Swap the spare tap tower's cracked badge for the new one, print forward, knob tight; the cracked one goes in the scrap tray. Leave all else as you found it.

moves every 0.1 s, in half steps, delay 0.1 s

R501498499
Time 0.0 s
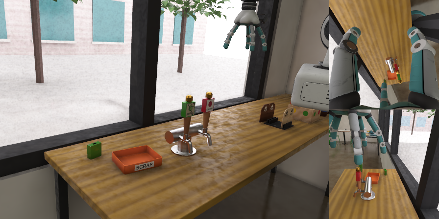C516 R589509543500600500450500414158t500410647i585472647m553573647r447573647l415472647e617405454

B501504500
B505515500
B510529500
B514542500
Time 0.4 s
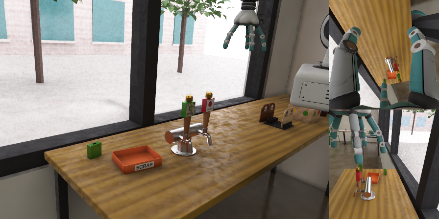C516 R586509541500600500449499414158t500410647i585472647m553573647r447573647l415472647e615405452

B516550500
B517554500
B517553500
B516549500
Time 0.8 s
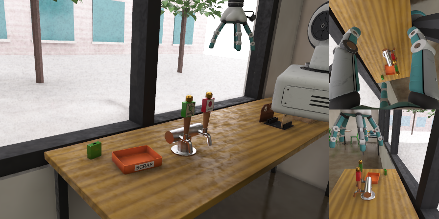C516 R567509524500600500450500414158t500410647i585472647m553573647r447573647l415472647e598404437

B513540500
B509528500
B505514500
hold
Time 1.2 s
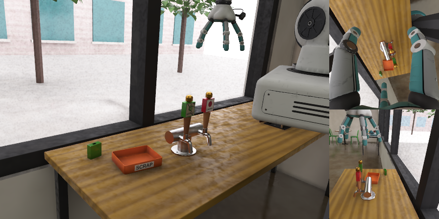C516 R554508512500600500450500414158t500410647i585472647m553573647r447573647l415472647e584405425

hold
hold
hold
hold
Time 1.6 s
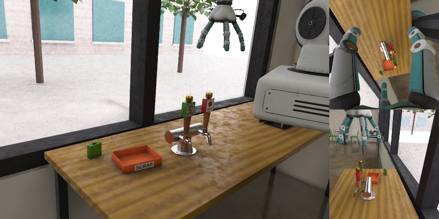C516 R556509513500600500449500414158t500410647i585472647m553573647r447573647l415472647e583405424

hold
hold
hold
R492510483500514500500t500502500i498501500m499498500r501498500l502501500
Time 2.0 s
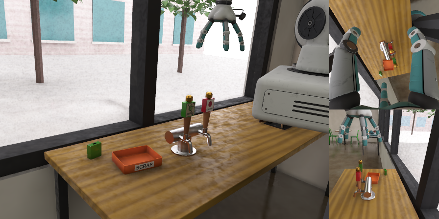C516 R555509513500600500449500414158t500410647i585472647m553573647r447573647l415472647e583404424

R479524467500530500500t500505500i495502500m497496500r503496500l505502500
R468538450500544500500t500509500i492503500m495493500r505493500l508503500
R461548440500556500500t500510500i491503500m494492500r506492500l509503500
R457552433500562500500t500510500i490503500m494491500r506491500l510503500
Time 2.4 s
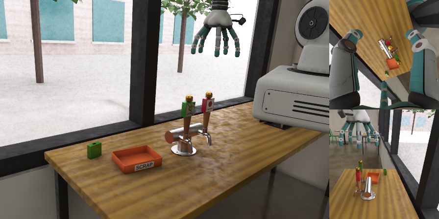C516 R549515505500600500429500430149t500417647i579475647m549567647r451567647l421475647e583404422

R456554429500566500500t500507500i490503500m494491500r506491500l510503500
R456554429500568500500t500506500i490503500m494491500r506491500l510503500
R454554430501566501500t500505500i496501500m498497500r502497500l504501500
R456554432500564503500t500506500i496501500m497497500r503497500l504501500
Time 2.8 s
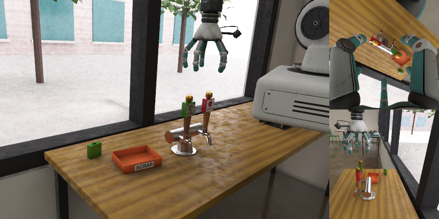C516 R539528489501600500404501474126t500427647i567478647m541556647r459556647l433478647e580404419

R460550436499562501500t500498500i495502500m497496500r503496500l505502500
R467542449499552501500t500510501i478507499m486481499r514481499l522507499
R475530460499538501500t500499500i499500500m500499500r501500500l501500500
R489516477499520501500t500503500r498504500
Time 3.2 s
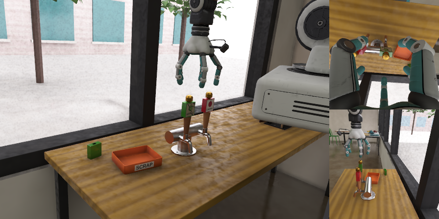C516 R530538477500600500401500516105t500433648i555482647m534547647r466547647l445482647e576404420

R499504493500506500500t500501499i508498500m505507500r495507500l492498500
Rt500501499i505499499m503504499r497504499l495499499
hold
hold
hold
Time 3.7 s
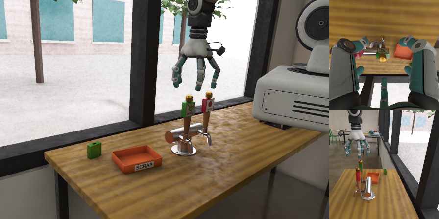C516 R529540475501600500402501521117t500433647i563480646m539553647r461554647l437480646e575405420

hold
R504496501
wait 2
R501500499
hold
R501502501500524500500t500506500i496501500m497497500r502497500l504501500
